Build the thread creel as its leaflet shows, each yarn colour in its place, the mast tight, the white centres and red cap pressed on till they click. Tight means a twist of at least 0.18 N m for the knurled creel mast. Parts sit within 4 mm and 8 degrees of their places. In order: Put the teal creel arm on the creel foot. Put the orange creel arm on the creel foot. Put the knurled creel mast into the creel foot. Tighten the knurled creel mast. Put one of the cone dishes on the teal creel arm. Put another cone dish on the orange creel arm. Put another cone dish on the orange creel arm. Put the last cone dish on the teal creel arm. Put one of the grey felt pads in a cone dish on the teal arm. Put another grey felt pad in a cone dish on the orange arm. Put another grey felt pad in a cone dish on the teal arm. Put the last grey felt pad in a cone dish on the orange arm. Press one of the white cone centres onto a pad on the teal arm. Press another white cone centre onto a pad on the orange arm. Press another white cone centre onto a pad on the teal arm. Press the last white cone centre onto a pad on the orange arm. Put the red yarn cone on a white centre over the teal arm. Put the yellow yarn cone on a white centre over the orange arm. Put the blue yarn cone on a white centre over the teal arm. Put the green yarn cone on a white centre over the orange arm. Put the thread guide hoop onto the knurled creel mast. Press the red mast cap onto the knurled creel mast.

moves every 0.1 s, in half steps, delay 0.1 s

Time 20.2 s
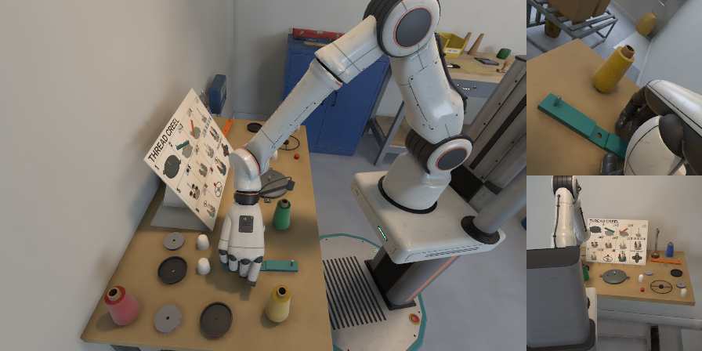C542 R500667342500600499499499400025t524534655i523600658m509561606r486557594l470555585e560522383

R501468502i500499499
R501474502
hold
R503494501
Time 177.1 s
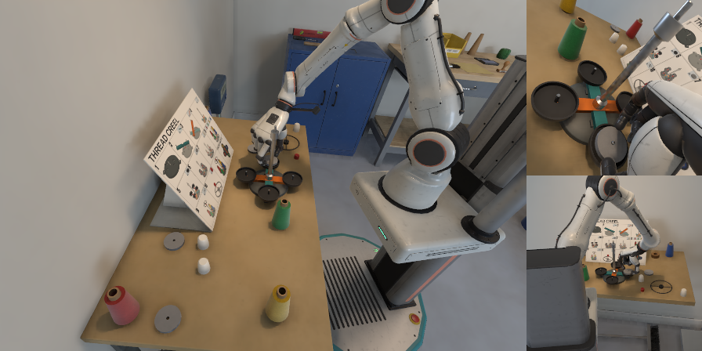C542 R514657447500600498437499423031t522530661i522603663m510562596r486559585l470557577e581517426

Rt500499502i500501502
R499498498
R499498498
R502494499t499499501
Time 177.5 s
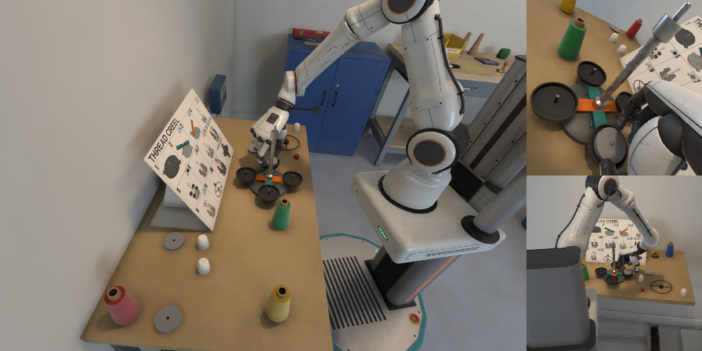C542 R514656447500600498437499423032t521529663i522603665m510562596r486559585l470557577e581517426

R502486499
R502474499t500499500m500500503r500499502l500499502
R498470505i500501500m500500506r500498504
R490474520m499500507r500498504l500499502
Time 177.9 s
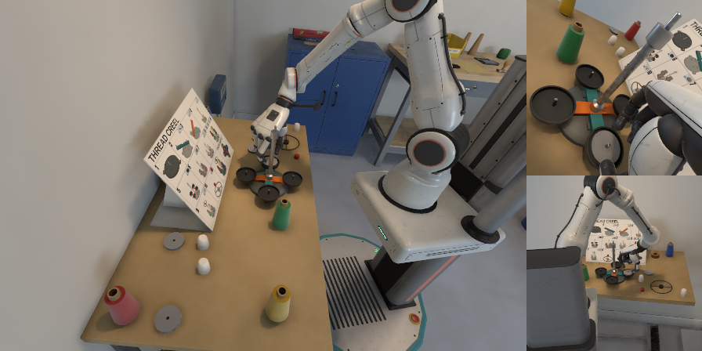C542 R514652447500600499437499423033t521528664i522604665m510562598r486558587l469557578e583516425

R477486544m499500505r500500503l500500502
R466502565500500500500t500499500r500500503l500500502
R457516582m500500502r500500503l501500502
R451526594i499501500r500500503l501500502
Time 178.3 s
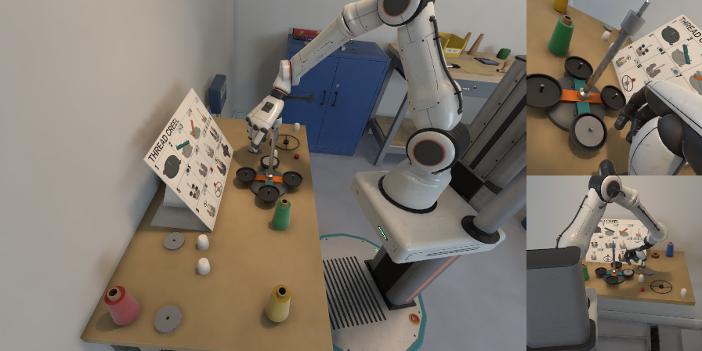C542 R508651458500600498437499423034t521527663i522605665m509562604r486557591l469556581e580519428

R456528589503500501500l501500502
R466524574i500501500l500500502
R478524552l500499502
R490528527
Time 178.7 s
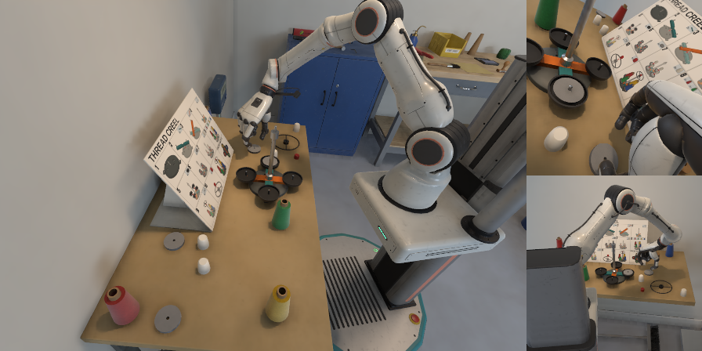C542 R499657476500600498437499422035t521527663i522606665m509562605r486557593l469556584e572533441

R497524508
hold
hold
R502498499503502501500l501500500
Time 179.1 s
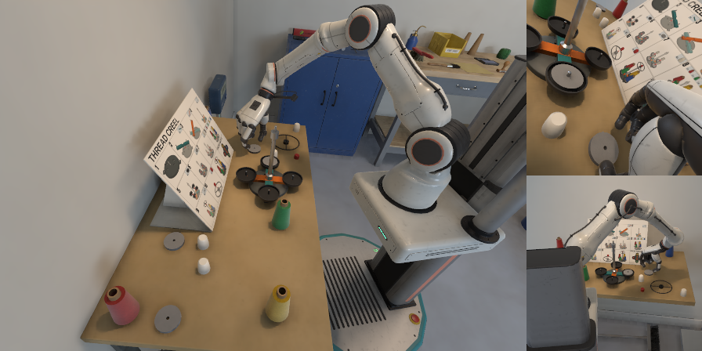C542 R498661479500600499437499423035t521527663i522606665m509562605r486557594l469555585e571537444

R502498499
hold
R501506497
R501522497
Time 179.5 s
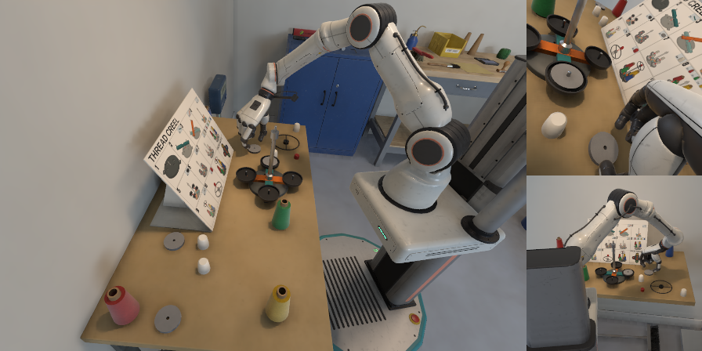C542 R498661479500600500436500423035t521527663i522606665m509562605r486557594l470555585e571537443

R501532497
R502530499
R502520499
R502508499
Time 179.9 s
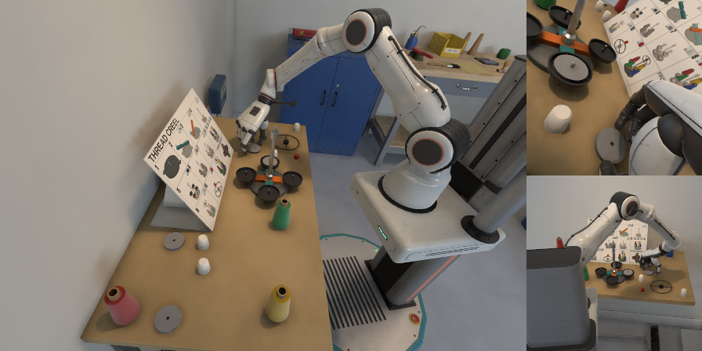C542 R498667479500600500436500423035t522527663i522606665m509562606r486557594l470555585e569540445

hold
hold
Rt501504494i501496495
Rt500504499i500496499m500500499r500500499l500500499
Rt501507499i501493499m500500495r500500496l500500496
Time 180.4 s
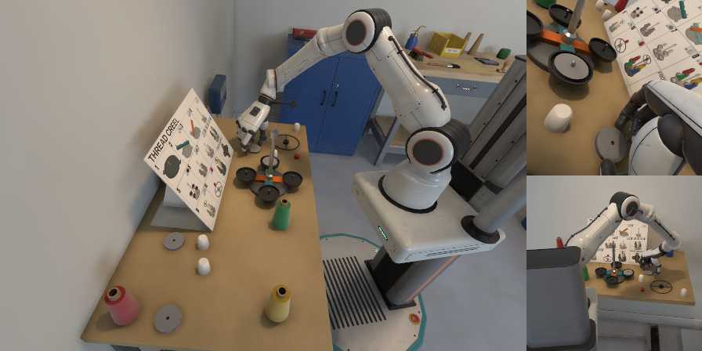C542 R498668479500600500436500423032t522529660i522604662m509562605r486557594l470555585e569540445

Rt501508500i501492500l501501496
Rt500506499i500494499m500500495r500500496l501501496
R503502496t500502499i500497499m500500496r500500496l501501496
R504498498m500500496r500501496
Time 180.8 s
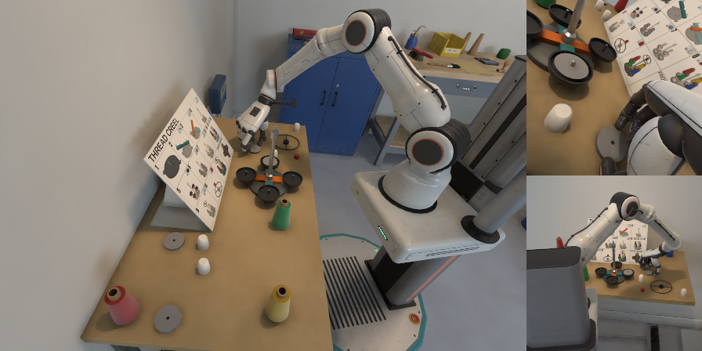C542 R498668479500600500436500423030t522531661i522602662m509562599r486557589l470556580e569540445

R504494498m500501497l500501498
R501484497
R501470497
R498462486
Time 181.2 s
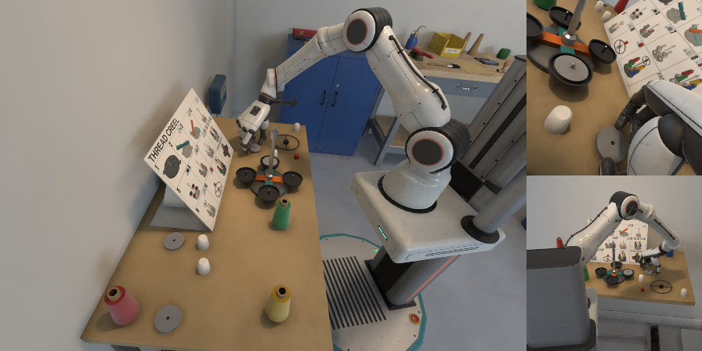C542 R499666479500600500436500423031t522530661i522602662m509563596r486557586l470557577e570539445

R495462465
R490466436
R484466410
R482466391
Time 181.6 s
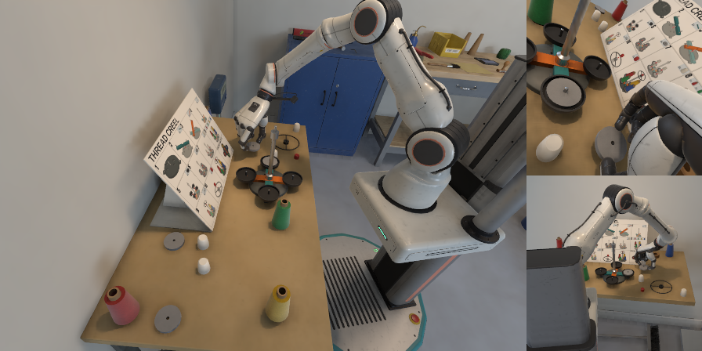C542 R497659471500600500436500423031t522530661i522602662m509563596r486557586l470557577e571532439

R485466383
R490466381
R494468384
R496474398
